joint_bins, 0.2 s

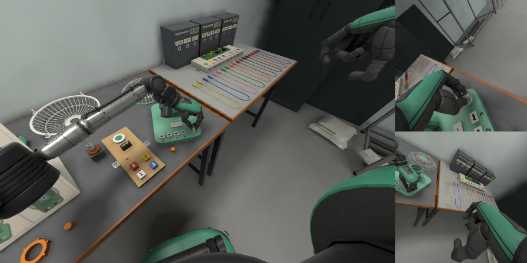R joints 1 68 60 126 85 -109 17, 340 -419 327, 1 0 -100, 100 1 1, 32, tips 15 15 109, 15 80 109, 6 44 74, -10 40 66, -21 39 60. L joints 74 8 -70 69 87 -62 -39, 509 -142 54, -2 -8 -100, 0 100 -8, 2, tips 15 -39 123, 24 -55 126, 6 -56 125, -10 -42 56, -22 -42 51. Torso joints 222. Base. Camera 143 -25 468, 61 -23 -76, -30 -95 5

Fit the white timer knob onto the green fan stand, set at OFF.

128 128 128 127 128 129 128 85 128 128 128 128 128 128 128 128 128 128 128 128 128 128 128 126 128 128 126 128 129 125 0 128 128 128 128 128 128 128 128 128 128 128 128 128 128 128 128 128 128 128
